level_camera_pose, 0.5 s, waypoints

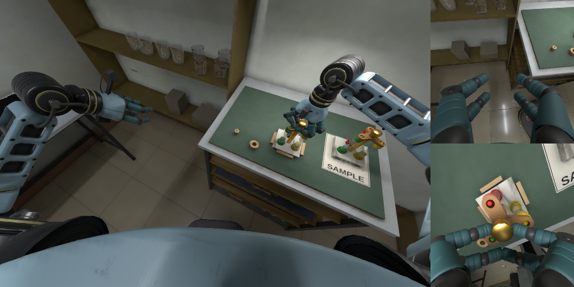R 301 421 332, -2 100 0, 54 1 -84, 20, tips 19 -18 108, 19 19 108, -19 5 102, -19 -5 102. L -251 349 354, 37 75 55, 83 0 -56, 43, tips 19 29 131, 19 -30 131, -19 -29 131, -19 29 131. Base. Camera 552, 0 84 54, 100 0 0
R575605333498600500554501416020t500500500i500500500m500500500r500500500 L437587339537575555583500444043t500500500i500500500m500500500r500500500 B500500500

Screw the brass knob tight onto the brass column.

R575605334498600500531501405006t500516488i500477481m500492493r500508493 L437587338537574555583500444042t500501500
